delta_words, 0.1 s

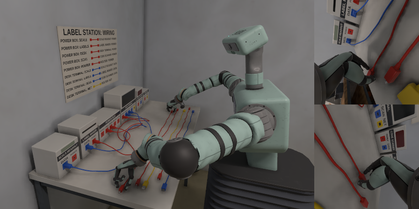R 130 561 1428, 12 90 42, -96 0 29, 12, tips 13 22 104, 13 57 106, 5 36 62. L -113 562 625, -13 90 -42, 95 0 -30, 12, tips 13 -22 104, 13 -56 105, 5 -37 62. Base. Camera 574, 1 34 94, 100 -4 0

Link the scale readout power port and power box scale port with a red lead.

R down 1 close 3t500502500i500496500m500500500 L right 1 down 1 tipaway 0 close 5t500495499i500504499m500500500 B500500500
